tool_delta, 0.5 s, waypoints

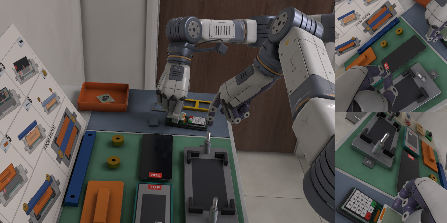R 59 626 919, 0 100 0, -19 0 -98, 18, tips 17 24 107, 17 68 108, 6 45 63, -10 43 56, -22 42 51. L 177 502 726, 19 98 0, 98 -19 -2, 0, tips 33 -78 95, 29 -110 121, 5 -40 64, -10 -38 59, -22 -38 54. Camera 1497, 3 55 83, 100 -5 0

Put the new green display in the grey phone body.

R502499505500501496485t500507497i501492497m500499500r500501500l500500500 L500500500i500500500m500500500r500500500l500500500
